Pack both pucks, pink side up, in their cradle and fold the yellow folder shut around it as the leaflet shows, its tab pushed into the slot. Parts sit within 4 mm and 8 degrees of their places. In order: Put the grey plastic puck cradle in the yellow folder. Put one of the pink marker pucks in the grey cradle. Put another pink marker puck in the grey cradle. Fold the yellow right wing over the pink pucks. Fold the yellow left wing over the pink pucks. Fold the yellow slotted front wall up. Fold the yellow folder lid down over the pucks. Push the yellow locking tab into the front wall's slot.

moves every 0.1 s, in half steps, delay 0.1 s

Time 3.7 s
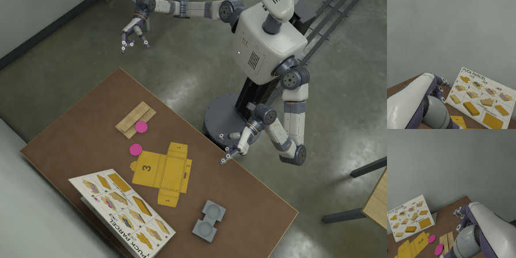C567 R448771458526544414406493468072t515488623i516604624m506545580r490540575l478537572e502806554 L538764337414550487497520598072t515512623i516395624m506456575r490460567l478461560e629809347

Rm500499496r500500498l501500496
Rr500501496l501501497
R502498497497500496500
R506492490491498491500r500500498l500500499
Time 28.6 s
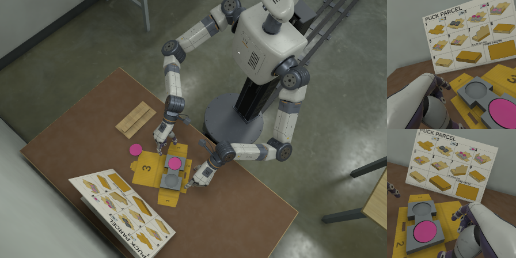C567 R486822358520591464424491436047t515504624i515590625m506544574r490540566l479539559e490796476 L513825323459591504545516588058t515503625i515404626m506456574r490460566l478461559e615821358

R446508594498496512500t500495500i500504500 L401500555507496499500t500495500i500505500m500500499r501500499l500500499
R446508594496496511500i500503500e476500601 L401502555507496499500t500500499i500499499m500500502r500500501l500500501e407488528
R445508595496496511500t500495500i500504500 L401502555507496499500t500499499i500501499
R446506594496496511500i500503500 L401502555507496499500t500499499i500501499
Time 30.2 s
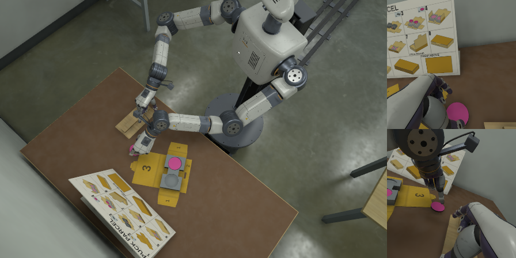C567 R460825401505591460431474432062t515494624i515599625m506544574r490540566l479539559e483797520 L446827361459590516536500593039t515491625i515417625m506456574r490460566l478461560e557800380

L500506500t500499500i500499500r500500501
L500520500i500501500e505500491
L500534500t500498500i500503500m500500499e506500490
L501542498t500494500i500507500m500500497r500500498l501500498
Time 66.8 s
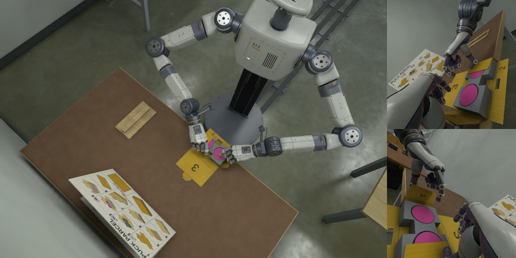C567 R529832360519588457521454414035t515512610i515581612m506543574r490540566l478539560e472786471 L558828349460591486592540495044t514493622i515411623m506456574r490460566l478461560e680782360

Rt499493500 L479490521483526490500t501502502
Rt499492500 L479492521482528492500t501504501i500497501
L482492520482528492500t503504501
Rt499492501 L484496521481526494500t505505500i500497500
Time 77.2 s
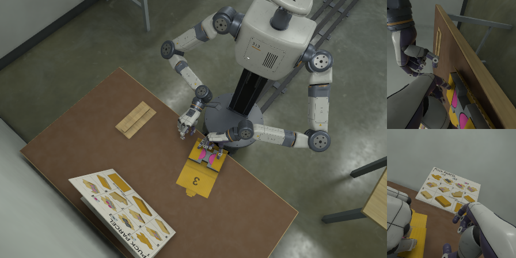C567 R509823372487577438439444444028t516517612i516577613m506543572r490540564l479539558e489812488 L535833357464571439586500450064t517509622i516404626m506456574r490460566l478461560e652795359

R453510412536484485500t501502496i501497498
R464518404536484485500t501504498i501496499
R471522399536484485500t501505499i501495500
R478528399536486485500t500505500i500495500
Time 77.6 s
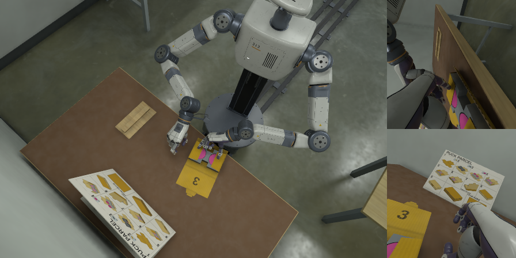C567 R499825354503591460442469425025t516518606i517574607m506543574r490540566l479539560e482803472 L535833357464571439586500450064t517509622i516404626m506456574r490460566l478461560e652795359

R485532398535488487500t500503500i500495500
R492536395536490485500t500502500i500495500
R498536401535492487500 Li505501501
R500534404534494489500t501502500i501496500 Li504502501
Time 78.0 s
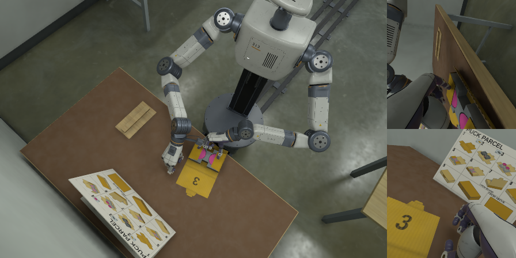C567 R496831335515597483447494416018t516523606i517568608m506543574r490540566l479539560e486796449 L535833357464571439586500450064t517509622i516404626m506456574r490460566l478461560e652795359

R502532421527494492500t501503500i500498500
R504526436522496494500t501504500
R501518464514498496500t500504500 Li504501501
Rt500502499i501496499m500500499r500500499l500500499
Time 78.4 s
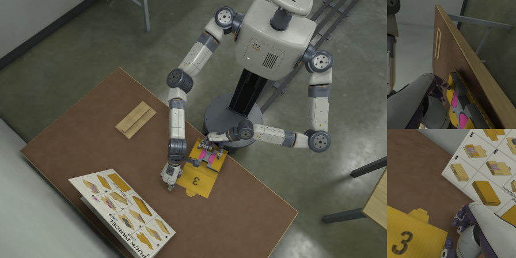C567 R497836321522598502450512414014t517526606i517566608m506543574r490540566l479539560e499787426 L535833357464571439586500450064t517509622i516404626m506456574r490460566l478461560e652795359

Rt500501500i500499500m500500499r500501500 Li504501500
R498504499t500502499i500496499r500500499 Li504500500
Rt500501501i499501501m500500501r500500501 Li504499500
Rm500500501l500500501
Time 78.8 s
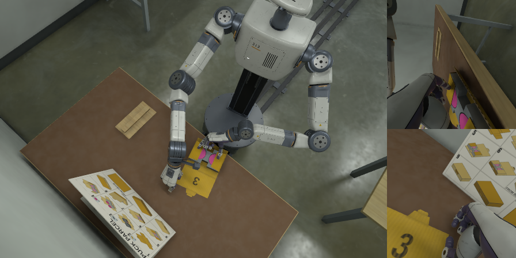C567 R497836321522598503450514414010t517529606i518564607m506543574r490540566l479539559e501786423 L535833357464571439586500450064t517509622i516404626m506456574r490460566l478461560e652795359

hold
Rt500499500i500501500
Rr500500499 Li504500500
hold
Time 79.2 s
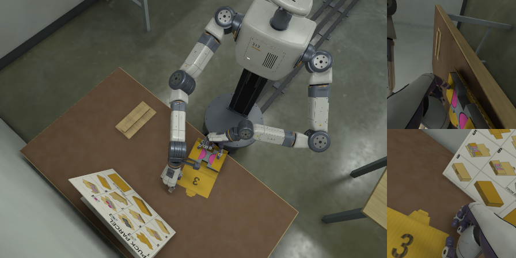C567 R497836320522598503450513414011t517528606i517565608m506543574r490540566l478539560e501786423 L535833357465571439586500450065t517509622i515402626m506456574r490460566l478461560e652795359

Li504499500
hold
Li504500500
Li504501501
Li504502501
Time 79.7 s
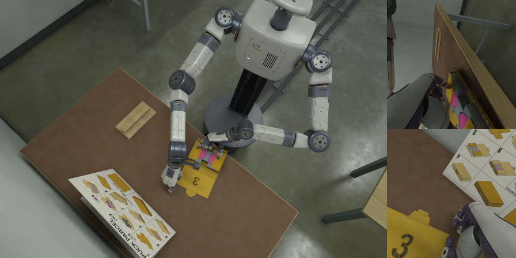C567 R497836320522598503450513414011t517528606i518566608m506543574r490540566l478539560e501786423 L535833357465571439587500450066t517509622i515401625m506456574r490460566l478461560e652795359

hold
Li504503501
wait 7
Li504503501
hold
hold
Li504504501
hold
hold
hold
hold
Li504505502
hold
hold
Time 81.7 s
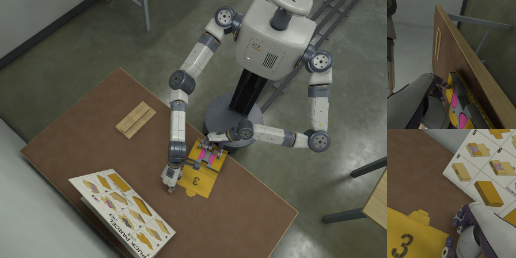C567 R497836320522598503450513414011t517528606i518566608m506543574r490540566l478539560e501786423 L534833357465571439586500450066t516510622i515402626m506456574r490460566l478461560e652795359

hold
Li505504501
hold
Li505503501
R505508496500496500500 Li505503501
R516518493500492500500 Li505502501
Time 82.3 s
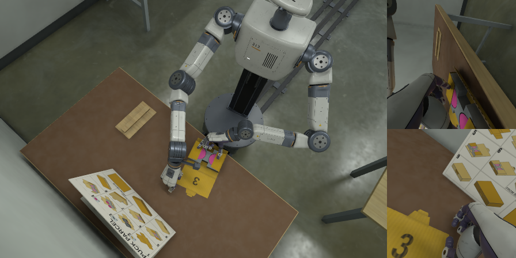C567 R497836320522598503450513414011t517528606i518566608m506543574r490540566l478539560e501786423 L534833357465571439586500450066t517510622i515402626m506456574r490460566l478461560e652795359

R524530490500486500500
R526534489500486500500
R522530494500488500500
R514524499
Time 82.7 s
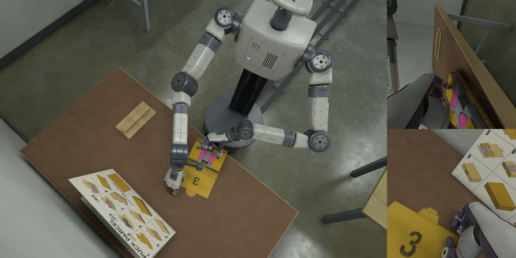C567 R502841319521598504458513410011t517528606i518566608m506543574r490540566l478539560e504787422 L534833357465571439586500450066t517510622i515402626m506456574r490460566l478461560e652795359

R506516506 Li504501500
R503508511
R504504514
R503500511e484500507
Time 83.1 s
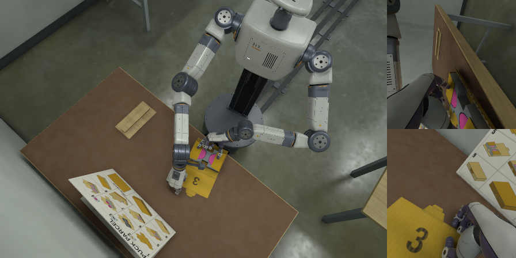C567 R504843320521598504459513410011t517528606i518566608m506543574r490540566l478539560e504789423 L534833357465571439586500450066t516509622i515401625m506456574r490460566l478461560e652795359

R502494505503500499500
R501486503i500497499 Li504503501
R501476503503500499500i500496498
R502468505504500497500i500495498 Li504504502
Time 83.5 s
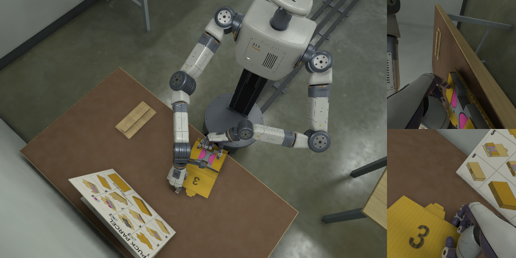C567 R504841322521598505459513410013t517528606i517569609m506543574r490540566l478539560e502788424 L534833357465571439586500450066t516509622i515401625m506456574r490460566l478461560e652795359

R504464509506500497500i501494498 Li504505502
R506460515i501493497
R510460519i501491497
R512458527
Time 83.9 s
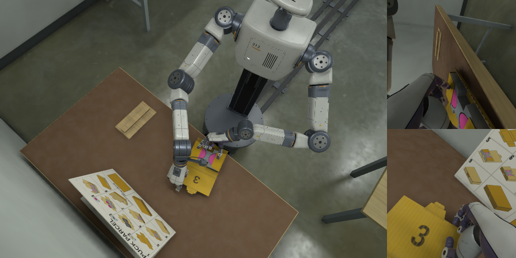C567 R505833323522597507459516410014t517528606i517571609m506543574r490540566l478539560e500786424 L534833357464571440586500449066t516510622i515402626m506456574r490460566l478461560e652795359

R516460534i502489497 L503518495
R519466540i502489496
R521472544i501490497
R522476547504498497500i501493499 Li505503501
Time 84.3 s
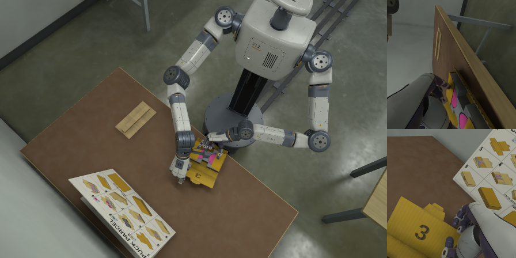C567 R507825328522597507459515410011t517528606i518565606m506543574r490540566l478539560e495786429 L534833357464571439586500449066t516510622i515402626m506456574r490460566l478461560e652795359

R522482547
R524486548i499499502
R523492545i499502503
R521496544i499504503e479506530
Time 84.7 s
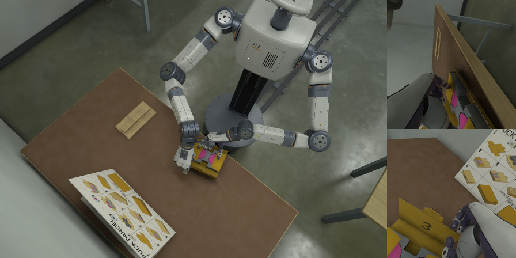C567 R512819338523597507460516410008t517528606i519558604m506543574r490540566l478539560e490787435 L534833357464571439586500450066t516510622i515402626m506456574r490460566l478461560e652795359

R519502540i498505503
R517508535i498505503 Li505503501
R513512526500500500500i499505503
R505518512495502502500i498505503
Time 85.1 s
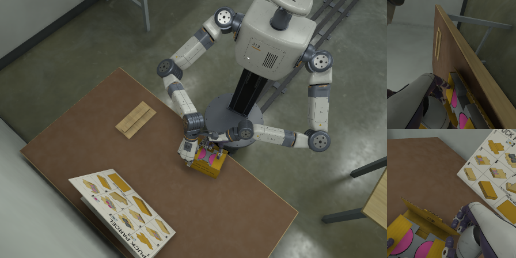C567 R516819347523597507460516410009t517528606i518562606m506543574r490540566l478539560e487789440 L535833357464571439586500450066t516509622i515402626m506456574r490460566l478461560e652795359

R500522500491502504500i498506503
R498526495490502506500i498507503
R498524495490502506500t500505500i499499503
Ri499499504
